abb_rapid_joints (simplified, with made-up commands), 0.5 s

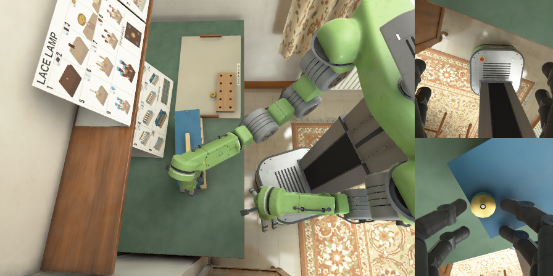R joints -16 15 59 35 127 139 -90, 600 -53 156, 0 0 -100, -60 -80 0, 37, tips 19 -26 147, 18 26 147, -18 26 147, -18 -26 146. L joints -16 -55 93 81 105 165 -149, 374 121 177, 1 0 -100, 0 -100 0, 126, tips 18 74 147, 18 -74 147, -18 -74 147, -18 74 147. Torso joints 754. Base. Camera 514 168 1213, -2 -34 -94, -96 27 -8
T_ROB_R: MoveAbsJ [-16.2,15.1,59.4,35.1,126.5,138.9,-90.4], v10, fine, tool0;
T_ROB_R: g_MoveTo 36.5;
T_ROB_R: Set_thumb [18.7,-26.3,146.6];
T_ROB_R: Set_index [18.4,26.2,146.6];
T_ROB_R: Set_middle [-18.4,26.0,146.5];
T_ROB_R: Set_ring [-18.4,-25.9,146.3];
T_ROB_L: MoveAbsJ [-15.9,-54.6,93.0,81.4,104.6,164.9,-149.4], v10, fine, tool0;
T_ROB_L: g_MoveTo 126.1;
T_ROB_L: Set_thumb [18.4,74.0,146.6];
T_ROB_L: Set_index [18.4,-74.1,146.5];
T_ROB_L: Set_middle [-18.4,-74.1,146.5];
T_ROB_L: Set_ring [-18.4,74.1,146.5];
Set_torso [753.8];
Set_base [0.0,0.0,0.0];

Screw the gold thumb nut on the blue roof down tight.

T_ROB_R: MoveAbsJ [-15.7,13.0,64.2,30.7,129.1,135.6,-105.3], v40, fine, tool0;
T_ROB_R: g_MoveTo 36.7;
T_ROB_R: Set_thumb [18.8,-26.6,146.7];
T_ROB_R: Set_index [18.4,26.9,146.2];
T_ROB_R: Set_middle [-18.4,26.6,146.6];
T_ROB_R: Set_ring [-18.4,-25.4,146.3];
T_ROB_L: MoveAbsJ [-15.9,-54.7,92.9,81.5,104.6,164.9,-149.4], v10, fine, tool0;
